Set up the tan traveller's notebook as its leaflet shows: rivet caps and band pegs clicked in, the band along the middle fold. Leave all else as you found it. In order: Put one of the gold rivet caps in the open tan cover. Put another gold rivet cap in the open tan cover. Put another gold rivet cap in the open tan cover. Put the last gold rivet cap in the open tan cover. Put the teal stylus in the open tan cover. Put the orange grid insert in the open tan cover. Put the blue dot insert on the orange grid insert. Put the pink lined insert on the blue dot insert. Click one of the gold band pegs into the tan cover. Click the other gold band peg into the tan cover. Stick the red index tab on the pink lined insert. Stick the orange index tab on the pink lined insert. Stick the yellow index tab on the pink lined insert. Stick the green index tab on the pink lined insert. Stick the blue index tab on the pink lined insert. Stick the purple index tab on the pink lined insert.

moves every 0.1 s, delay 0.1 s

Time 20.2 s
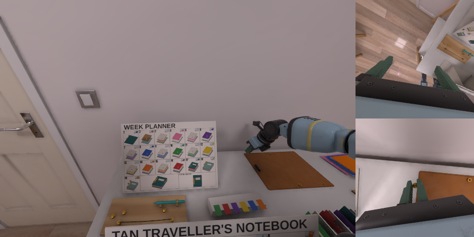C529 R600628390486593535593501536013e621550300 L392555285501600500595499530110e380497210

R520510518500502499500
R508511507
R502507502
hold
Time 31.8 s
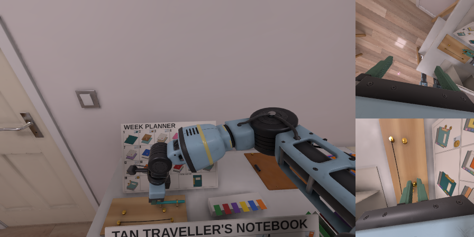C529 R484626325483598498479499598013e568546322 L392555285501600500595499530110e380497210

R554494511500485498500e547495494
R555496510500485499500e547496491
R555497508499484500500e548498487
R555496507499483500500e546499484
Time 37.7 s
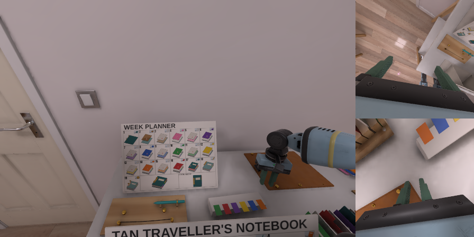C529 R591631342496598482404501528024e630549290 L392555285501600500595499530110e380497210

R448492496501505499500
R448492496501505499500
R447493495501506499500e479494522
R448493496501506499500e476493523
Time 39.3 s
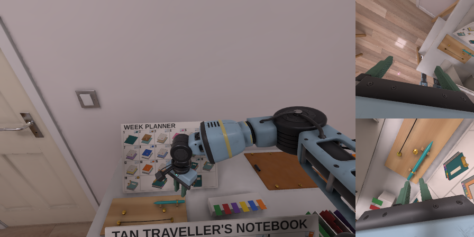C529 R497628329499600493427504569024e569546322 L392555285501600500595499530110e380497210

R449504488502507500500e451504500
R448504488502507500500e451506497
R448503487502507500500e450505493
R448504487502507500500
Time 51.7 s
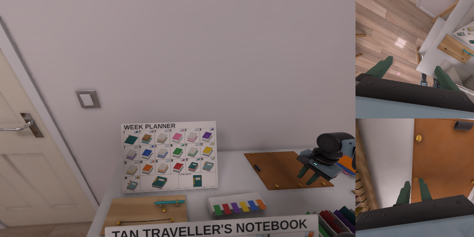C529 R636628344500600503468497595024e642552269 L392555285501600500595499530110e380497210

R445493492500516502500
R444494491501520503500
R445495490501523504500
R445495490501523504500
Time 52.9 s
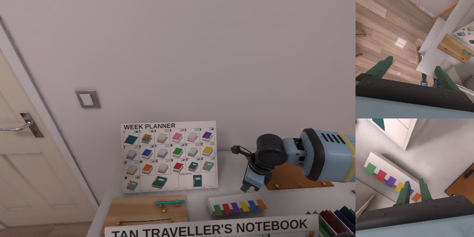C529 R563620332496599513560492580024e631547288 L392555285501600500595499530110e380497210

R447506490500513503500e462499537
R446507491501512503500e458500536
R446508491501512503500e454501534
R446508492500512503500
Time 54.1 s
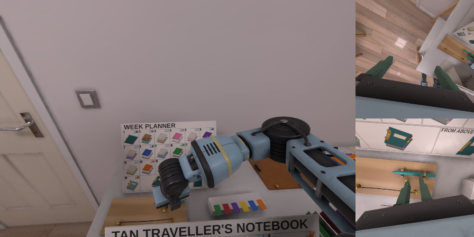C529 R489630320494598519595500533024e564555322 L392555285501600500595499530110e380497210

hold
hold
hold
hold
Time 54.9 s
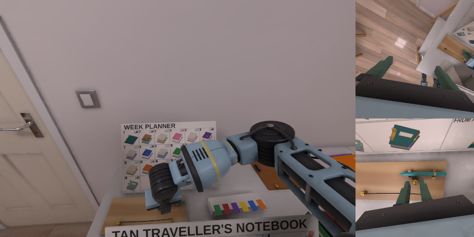C529 R488634321495598521597500522024e563558322 L392555285501600500595499530110e380497210

R500510500
R500509500
hold
R500509500
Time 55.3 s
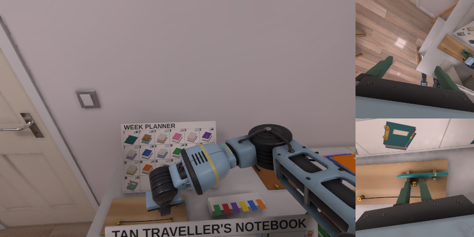C529 R488636322495598521598500521023e562559322 L392555285501600500595499530110e380497210

hold
hold
R500506500
R500504500
hold
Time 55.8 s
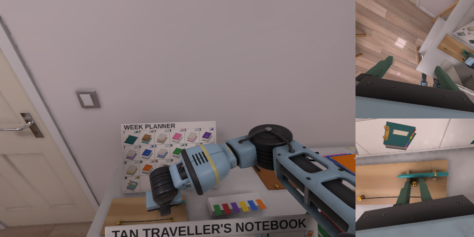C529 R488636321495598521598500521023e563559322 L392555285501600500595499530110e380497210

hold
R500504500499500500477
hold
hold
hold
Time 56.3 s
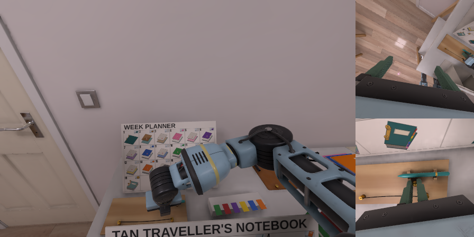C529 R488636321495598521598501521000e563559322 L392555285501600500595499530110e380497210

R502504501500500499500
R508494503
R518483507e518485501
R532480513e534483499
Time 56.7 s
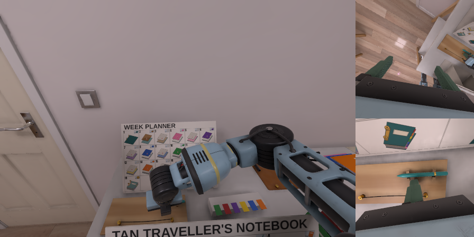C529 R489635321496598520598500521000e564558321 L392555285501600500595499530110e380497210

R545487517e547487496
R551491519e552491491
R552491519e553491487
R551490520e550489484
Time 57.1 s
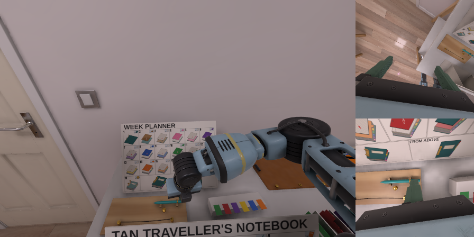C529 R507628328495598521598500521000e583552320 L392555285501600500595499530110e380497210

R551492520
R551491521500500500500
R550493522
R550494524
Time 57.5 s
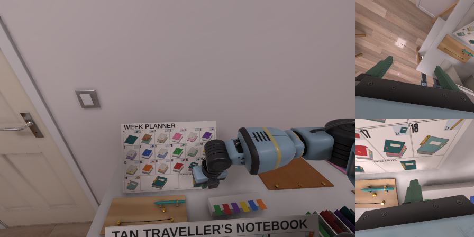C529 R533623338495598521598500522000e610549308 L392555285501600500595499530110e380497210

R549495525e531496477
R548498527e527496478
R546500529e520500482
R546503532e515501486
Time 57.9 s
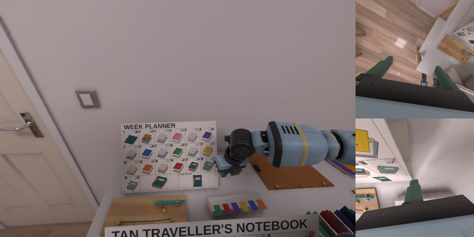C529 R555622350495598520598500522000e621548299 L392555285501600500595499530110e380497210

R545505533e510502490
R544504534e506503494
R544504535501500500500e502502498
R545506534e500503500
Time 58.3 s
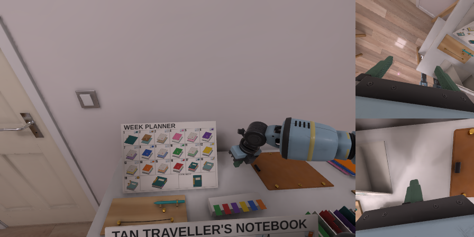C529 R572623363495598520598500522000e624549296 L392555285501600500595499530110e380497210

R542504532e497502503
R525503519
hold
R499500500
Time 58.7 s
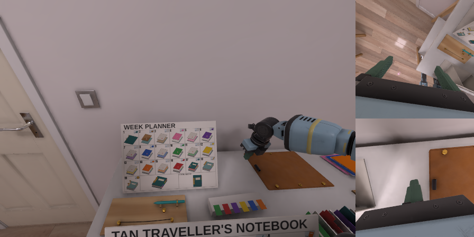C529 R589625375495598520598501522000e623550297 L392555285501600500595499530110e380497210

hold
hold
hold
B500499500
B499496500
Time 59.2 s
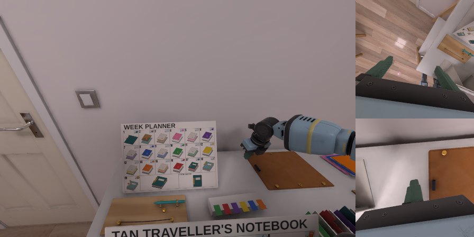C529 R589625375495598520598500522000e623550297 L392555285501600500595499530110e380497210

B499491500
B498485500
B497480500
B496477500
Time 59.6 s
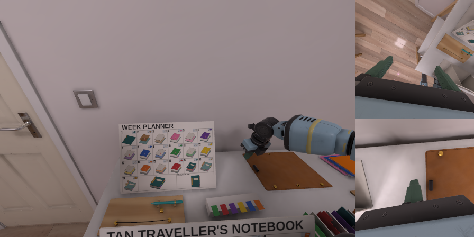C529 R589625375496598520598500522000e624550297 L392555285501600500595499530110e381497210

B496474501
B495470501
B495467500
B494465500
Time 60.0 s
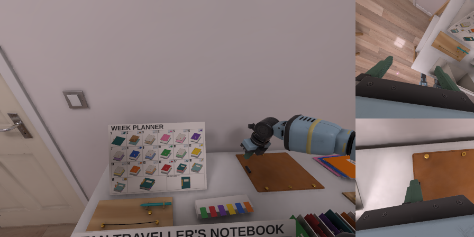C529 R589625375496598520598500522000e624550297 L392555285501600500595499530110e381497210

B494465500
B494465501
B495465501
B495465500
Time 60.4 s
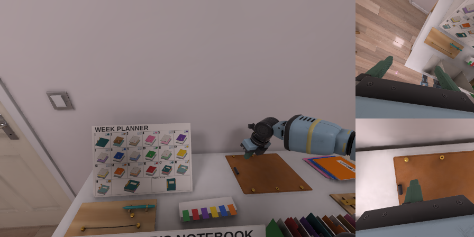C529 R589625375495598520598500522000e625550298 L392555285501600500595499530110e382497210

B495466500
B495469500
B495472500
B496475500
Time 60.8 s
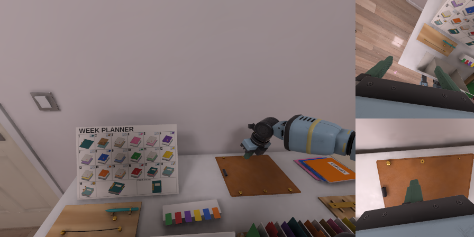C529 R588625375495598520598500522000e623550297 L392554285500600500595499530110e380497210

B497479501
B497483501
B498488500
B499493500
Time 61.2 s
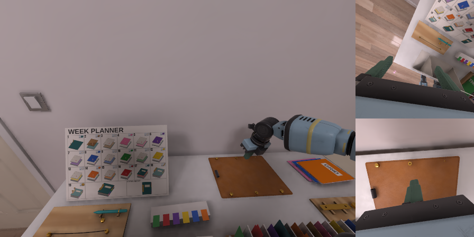C529 R589625375495598520598500522000e623550297 L392555285500600500595499530110e380497209

hold
hold
hold
hold
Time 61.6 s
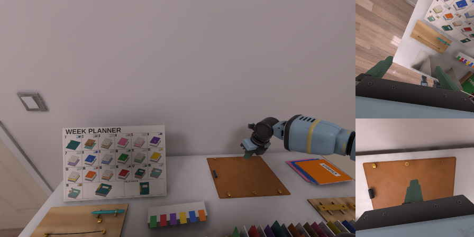C529 R589625375495598520598500522000e623550297 L392555285501600500595499530110e380497210

hold
R516504511500503500500
R530507523500507500500
R535509527500508500500
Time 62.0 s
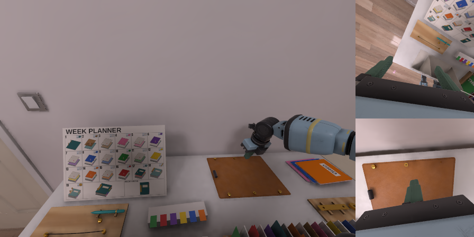C529 R594626378496598520598500518000e622551299 L392555285501600500595499530110e380497210

R535509526500508500500
R531509522500507500500
R523509516501506499500
R512509509
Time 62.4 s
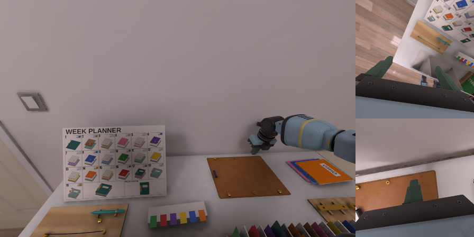C529 R607630388498598520600501507000e615555304 L392555285501600500595499530110e380497210

R504508503
R501505501500500500500
hold
hold
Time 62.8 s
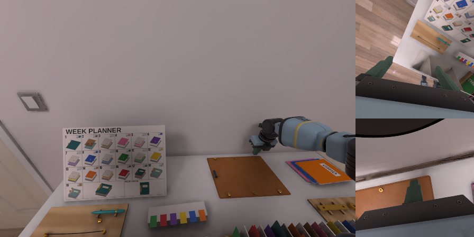C529 R610633390499598521600500505000e614557305 L392555285501600500595499530110e380497210

hold
hold
R479499489500499500524e508492495
R457497479499499500500e512488491
R451496475499499500500e509488493
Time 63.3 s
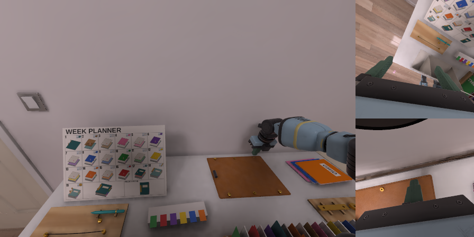C529 R606633388499598521600500506003e615555304 L392555285501600500595499530110e380497210

R450496475499499500500
R450497475498498500500
R451497475
R450496476499498500500
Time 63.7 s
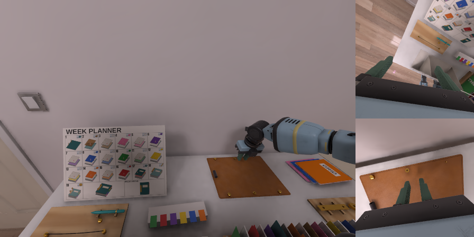C529 R584632377499598519600500508024e618552302 L392555285501600500595499530110e380497210

R450496476e490494508
R451497476498499500500e486494511
R452497476498498500500e484497512
R451498475e483498512
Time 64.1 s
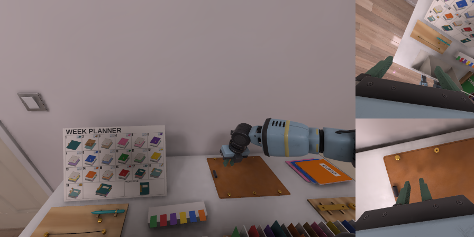C529 R559630365499598518599499510024e612550307 L392555285501600500595499530110e380497210

R451496476499499500500e480497513
R451497476498498500500e475498515
R451496476e472498515
R451497475499499500500e469497515
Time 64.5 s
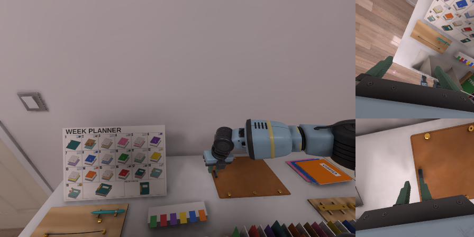C529 R537628355498599517599499513024e601548313 L392554285501600500595499530110e380497210

R451497476499498500500
R451497476
R451496476499499500500
R451496476499498500500e460499510
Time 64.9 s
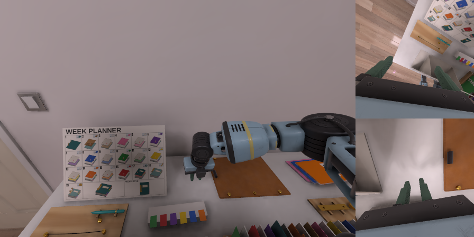C529 R518627345498599516599499515024e589548318 L392555285501600500595499530110e380497210

R451496477e458498508
R451497476499499500500e456500506
R455498477498498500500e459502503
R472498487
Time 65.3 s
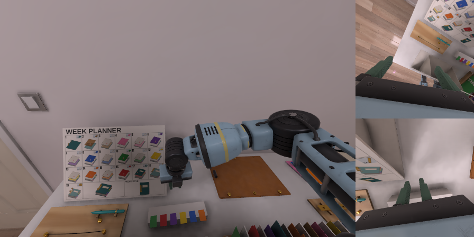C529 R493625333498599514599499517024e565549322 L392555285501600500595499530110e380497210

hold
R501500500
hold
R500500500
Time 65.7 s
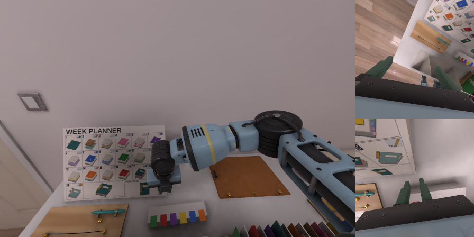C529 R488625331498599513598500518024e563549322 L392555285501600500595499530110e380497210

hold
hold
hold
hold
R499497500501500500500e503511499 L500496500
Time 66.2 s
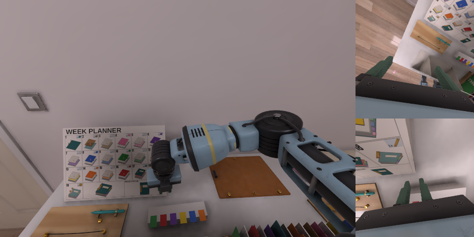C529 R488625331498599513598500518024e563549322 L392555285501600500595499530110e380497210

R498488500e508530495 L500488499501500500500e501491497
R499481501501500501500e508538490 L501482499e502484497
R500483501e504537484 L501484499e503482499
R500493500500500500500e499540482 L500492501e502487502
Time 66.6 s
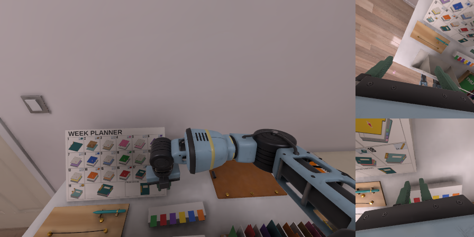C529 R487624335497599515598500518024e565569321 L391554288501600501595499530110e380497212

R500503499499500499500e496538485 L499502502499500500500e500496504
Re497523492
R500501500
hold
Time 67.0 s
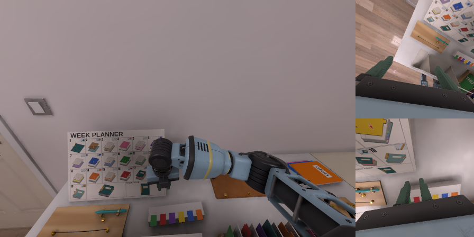C529 R487626335498599514598500518024e564581318 L391556289501600500595499530110e380498214

hold
B499500503
B497498516
B494495534
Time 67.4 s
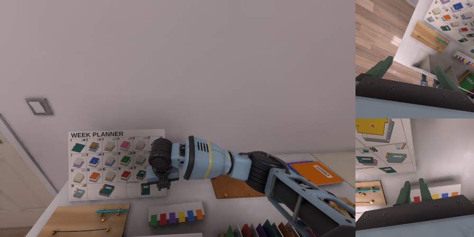C529 R487626335498599514598500518024e564581318 L391556289501600500595499530110e380498213

B491492548
B490491554
B491492550
B493494539
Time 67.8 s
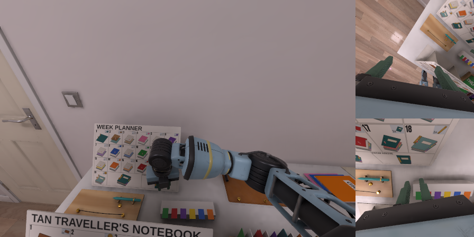C529 R487626335498599514598500518024e563581318 L391556290501600501595499530110e379498214

B496497522
hold
hold
hold
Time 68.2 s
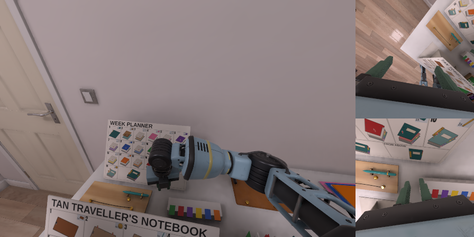C529 R487626335498599514598500518024e564581318 L391556290501600501595499530110e380498214

hold
hold
hold
Re502488504
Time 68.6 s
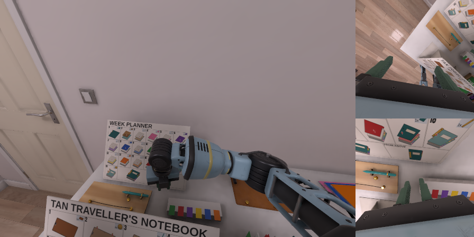C529 R487626335498599514598500518024e564581318 L391556290501600501595499530110e380498214

Re503477508
Re502473509
Re501474508
Re500473506
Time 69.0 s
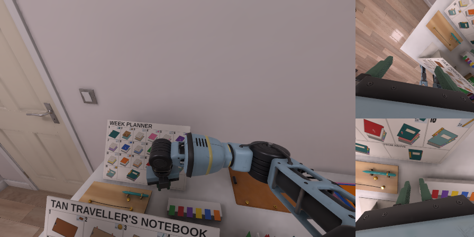C529 R487626335498599514598500518024e565570321 L391556289501600500595499530110e380498214

R500500500e499472505
R501500500e498473504
Re497476503
hold
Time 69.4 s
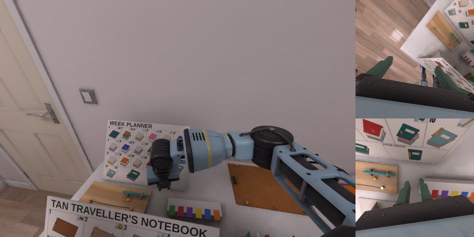C529 R487627336498599514598500518024e564558323 L391556290501600501595499530110e380498214

hold
hold
hold
R481506499
R463512498
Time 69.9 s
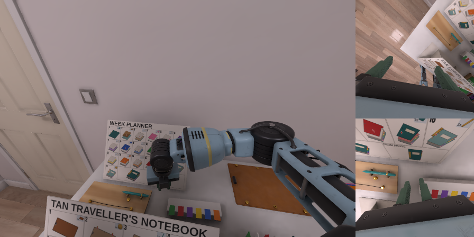C529 R487627335498599514598500518024e564558323 L391556290501600500595499530110e380498214

R456514497e455508495
R455513498e454507492
R457513498e455509489
R457513498
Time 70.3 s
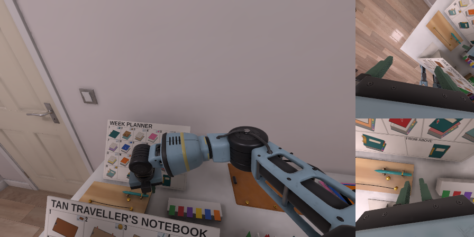C529 R467633334498599513598499518024e540562320 L391556290501600500595499530110e380498214

R457514498
R459512498
R475507498
R492502499
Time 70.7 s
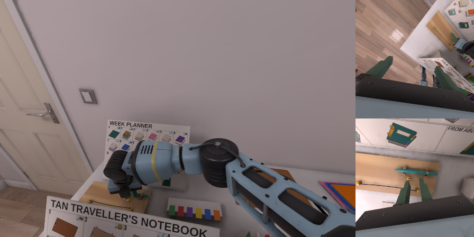C529 R451638333498599513598499518024e525567313 L391556289501600500595499530110e380498214

hold
hold
hold
hold
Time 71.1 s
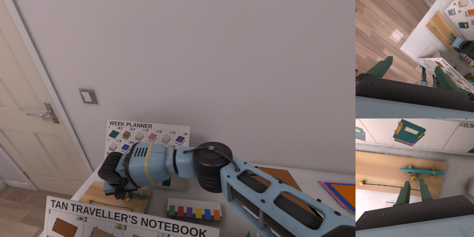C529 R448639333498599514598500518024e523567312 L391556289501600501595499530110e380498214

R500507502
R499514503
R499515501
R500511501
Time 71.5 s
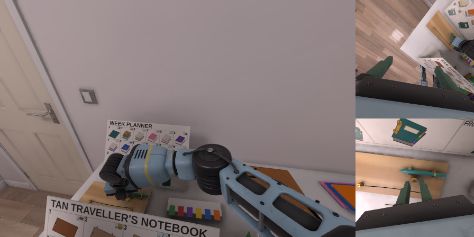C529 R448642334498599514598500518024e522569311 L391556290501600501595499530110e380498214

R500510500
R500509500
R500505500
hold
